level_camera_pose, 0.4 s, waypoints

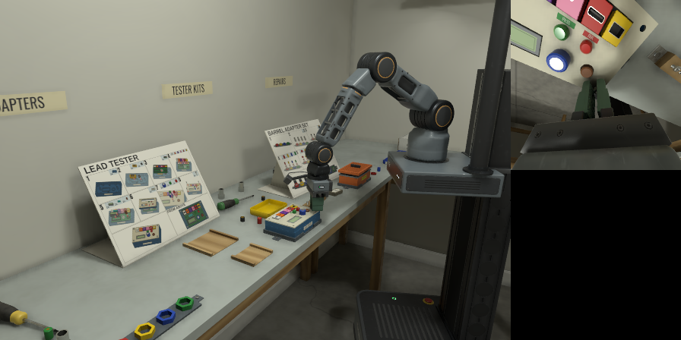R 207 479 1207, 0 100 0, -10 0 100, 8. Base. Camera 540, 0 28 96, 100 1 0
R552620552500600500490500600008 B500500500

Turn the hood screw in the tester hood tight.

R552620552500600500522500598000
